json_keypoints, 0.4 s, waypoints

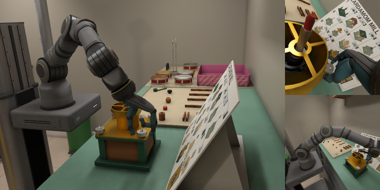R 526 -290 914, -10 -4 -99, 94 33 -11, 24, tips 13 14 104, 13 64 106, 6 37 62. Base. Camera 710 -876 1203, -28 92 -29, 96 27 -6
{"arm": {"points": [538.2, -285.3, 1033.3, 505.1, -297.2, 916.5, 546.0, -283.0, 911.7], "thumb": [12.9, 14.4, 104.0], "index": [12.9, 64.5, 105.5], "middle": [5.7, 36.6, 61.9]}, "base": [0.0, 0.0, 0.000]}

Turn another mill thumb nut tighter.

{"arm": {"points": [541.7, -284.4, 1033.4, 506.9, -296.8, 917.5, 544.1, -283.8, 911.8], "thumb": [12.9, 17.4, 104.5], "index": [12.9, 60.5, 105.0], "middle": [5.7, 36.6, 62.0]}, "base": [-0.1, 0.1, 0.000]}
